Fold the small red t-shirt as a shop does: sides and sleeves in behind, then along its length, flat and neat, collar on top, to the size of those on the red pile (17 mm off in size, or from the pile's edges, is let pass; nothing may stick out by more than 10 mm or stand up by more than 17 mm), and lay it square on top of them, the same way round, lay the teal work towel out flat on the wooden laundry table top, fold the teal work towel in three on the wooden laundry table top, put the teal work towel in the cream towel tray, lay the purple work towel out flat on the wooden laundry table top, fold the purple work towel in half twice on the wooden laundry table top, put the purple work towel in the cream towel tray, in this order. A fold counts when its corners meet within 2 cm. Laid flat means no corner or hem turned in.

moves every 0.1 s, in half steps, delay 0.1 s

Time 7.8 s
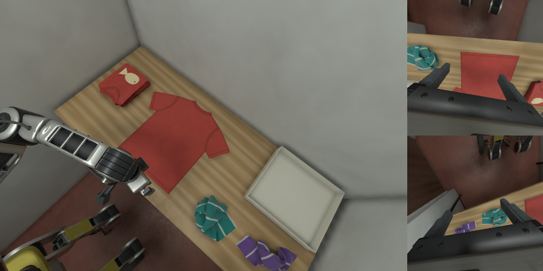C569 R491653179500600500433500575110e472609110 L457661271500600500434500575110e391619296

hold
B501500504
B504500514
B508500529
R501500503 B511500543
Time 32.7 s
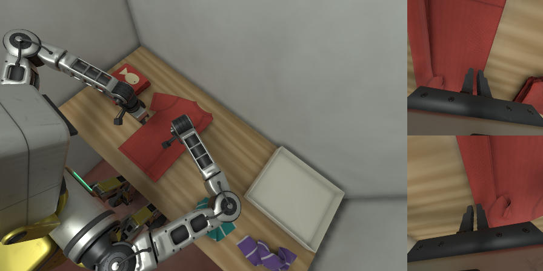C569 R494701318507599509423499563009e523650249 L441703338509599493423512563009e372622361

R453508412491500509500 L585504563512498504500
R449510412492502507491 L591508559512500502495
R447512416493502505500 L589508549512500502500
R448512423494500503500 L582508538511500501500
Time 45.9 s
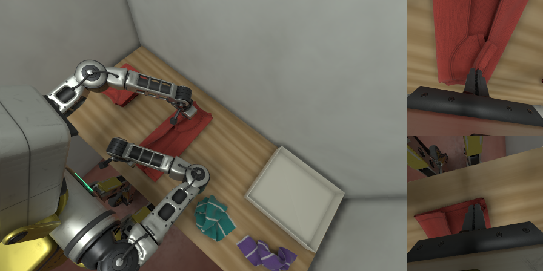C569 R431716299493600506423490563002e502665270 L490706351501599514423492563003e420631344

R505506496499500497500 L519526485501502498500
R505506496499500497500 L516526486500500496500
R504506497497500496500 L514524487
R502504496 L512522490499500497500
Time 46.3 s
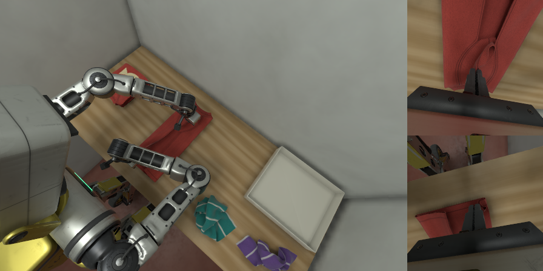C569 R432717298494600506423492563002e503665270 L494712347503599514423493564003e424635341

R501504498496500498500 L511522492
R503504499 L508520493499500497500
R503504499499500497500 L506516497
L504510497
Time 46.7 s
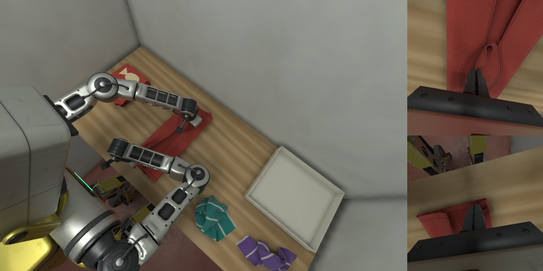C569 R432718298495600503423494564002e502665270 L496716345505599513423495564003e425638340

hold
hold
hold
R499500502496500495514 L500498500497500496512
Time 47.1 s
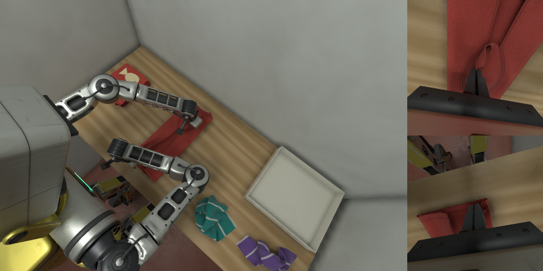C569 R433718298497600503423495564002e502665270 L497718345505599513423495564003e426639339

R497498501493500492528 L500496500495500493524
R497496501491500491500 L499496502493500492500
R500496500491500491510 L499498502493500492510
R499498502493500492500 L499500502495500493500
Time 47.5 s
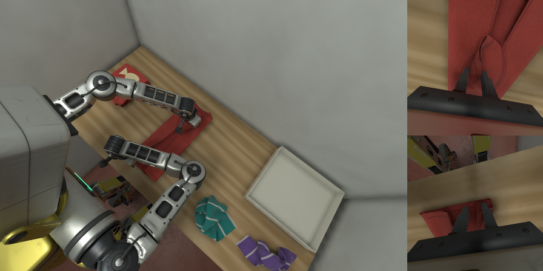C569 R432718298502600498423503564040e499664273 L497717345510599510423502564037e424639342

R499498502493500492506 L499500502495500493504
R498498499495500493500 L500498500495500493500
R500500500494500495500 L500500500494500495500
R500500500496500495500 L503500499494500495500
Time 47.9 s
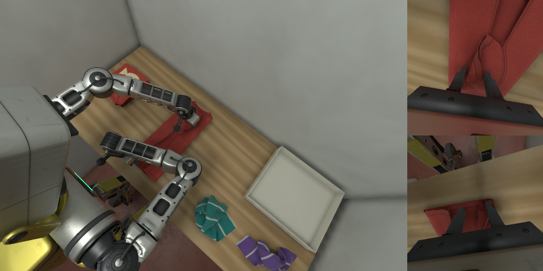C569 R432718298508599493423510563046e496663276 L496717345515599506423508564041e420639345

R503500499496500495500 L503500499494500495500
R505502496496500495500 L506500497497500494500
R507502495496500495500 L510502494497500494500
R509502491497500496500 L514502491496500495500
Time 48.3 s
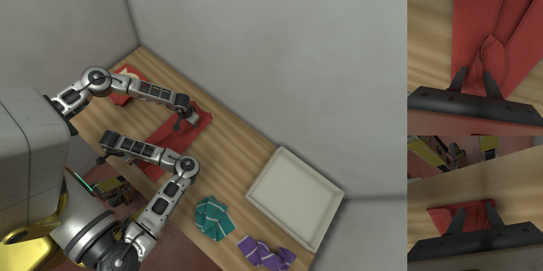C569 R433718297511599490424515563046e494662277 L498717345520598502424514563041e419639346

R512502490499498497500e507488499 L516502490496500495500
R512502490499500497500e509482500 L517502489
R512502490e509482500 L515502488
R513502489 L515500488
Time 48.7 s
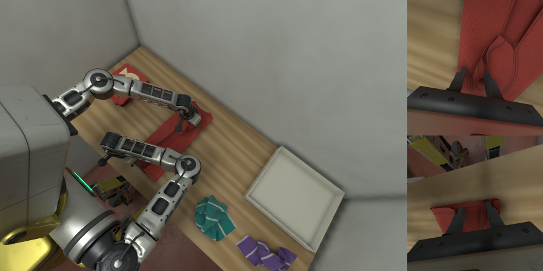C569 R435718295513598489424517563046e495660277 L501717343522598500424517563041e420641345

R515502490 L517500489
R515502490 L517500489
R515500488 L517500489501498498500
R516500486 L518500487
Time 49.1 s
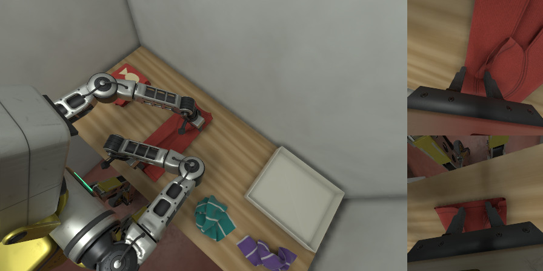C569 R438719293513598489424517563046e498659276 L504717340522598500424517563041e423642342

R515500485 L518502487501500498500
R515500488 L519500485
R515500490 L518500487503500499500
R515500490 L519500485
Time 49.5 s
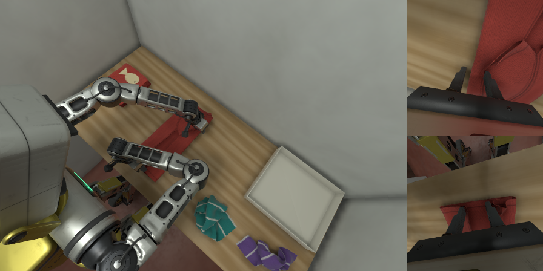C569 R442718290513598489424517563046e502658273 L509717337523597501424518563041e426643339

R514500487 L519500485501500498500
R514500487 L520500483501500498500
R515500488 L518500487
R515500488 L512500490
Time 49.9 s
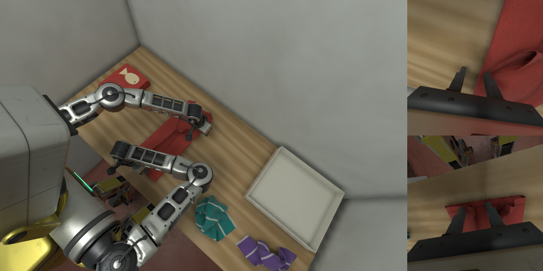C569 R445718287513598489424517563046e505658271 L513717334524597502424517563041e430644334

R515500488 L505498494
R516496486500502500500 L498494499500498500500
R518492487502504501500 L493490501498496499500
R518488487504506502500 L486484501498492499500
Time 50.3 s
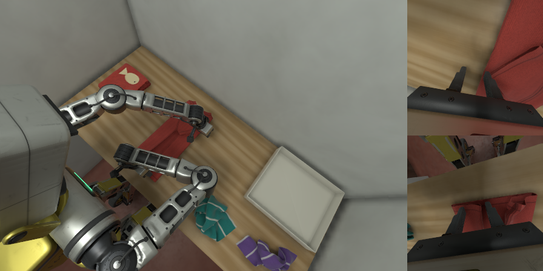C569 R448718285513599489425517564046e508657268 L514716333524597502423517562041e431644333

R518484487504510505497 L479476500497490501500
R518478487506512505500 L472468501497488501500
R520474488508514506500 L468464501496486500500
R521470486508516506500 L461460505493486501500
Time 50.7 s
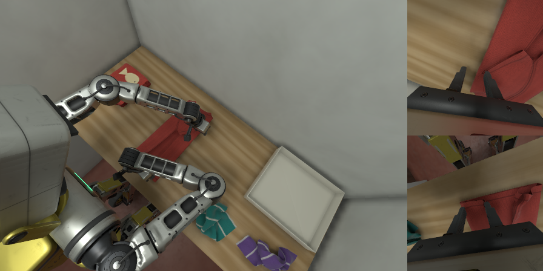C569 R452714282509599492429512570043e514656262 L509711333524597502419519555041e427639338

R521468486509518509497 L456456506492484503500
R523466487509520509500 L449452507494482503500
R523466487507518508500 L449454507494482503500e456454529
R514480491504512505500 L468470506
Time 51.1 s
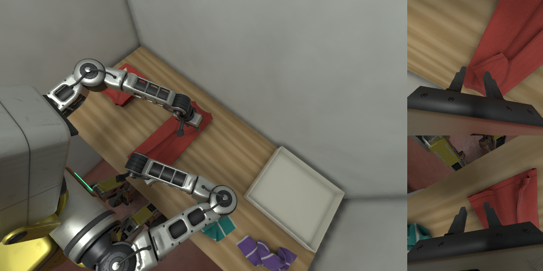C569 R457707279502600498439502579040e521652252 L498701334523597500412520544041e418630346

R504494497 L489490503497496501500
hold
L500502500500500500500
hold
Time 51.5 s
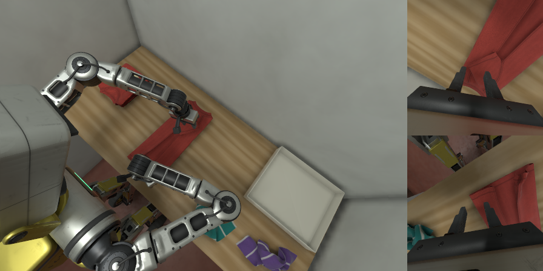C569 R458705278500600500442500582040e524651248 L496698335522597499411521540041e415627348

hold
R482502513500496500493 L483498516497492501497
R463502528500490500487 L464496531493482501500
R457504534500490500500 L454494539491480500500
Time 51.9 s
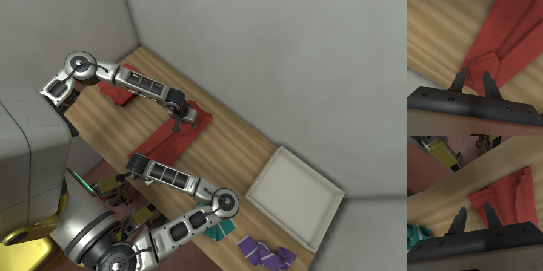C569 R456705280500600500440500580040e523651250 L493698337522598499409521536038e413626349

R460504533500490500481 L456494536492480503500
R462506530499490502500 L460496533492480503500
R462506530501492503476 L460496533492480503500
R463508528502492501500 L460496533492480503500
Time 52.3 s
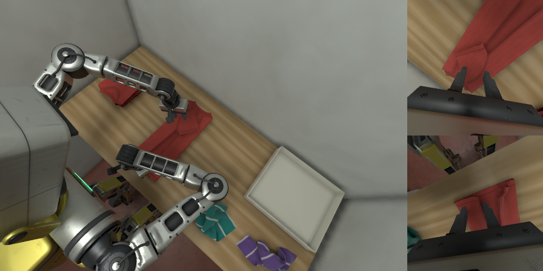C569 R448706286500600499435501576035e515653261 L485697344522598497405522522038e404626354

R465508527500492500496 L462496530492480503500
R466508525500492500500 L465496529492480503500
R469508524500492500497 L465496529492480503497
R469508524500494500500 L465496527490480502500
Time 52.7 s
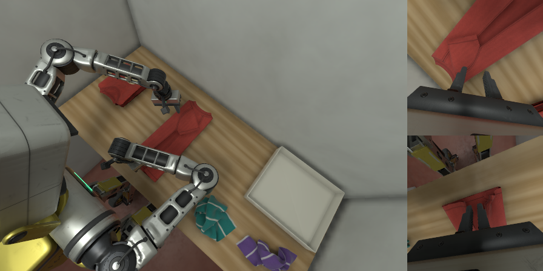C569 R439708293500600499430501571007e508654269 L476696351521598493402521504036e395625358

R470510523502494501500 L465498527490480502500
R470512523502492501500 L465498524491480504500e469494507
R471514525500492500500 L464498522491480504500
R471514525500494500500 L463496519489480503500
